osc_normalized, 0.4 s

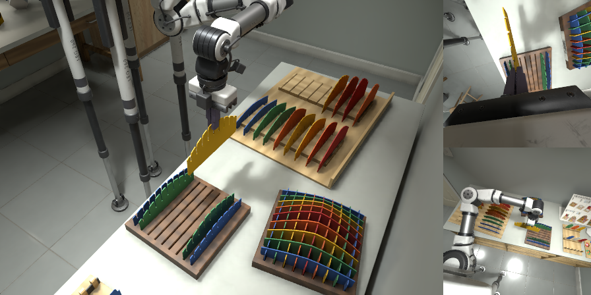R 595 -313 1060, 0 1 -100, 100 -8 0, 1. Base. Camera 965 -888 1631, -37 62 -69, 85 52 1

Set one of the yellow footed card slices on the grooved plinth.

[-0.137, -0.586, -0.001, -0.001, -0.001, 0.008, 1.00, 0.000, 0.000, 0.000]
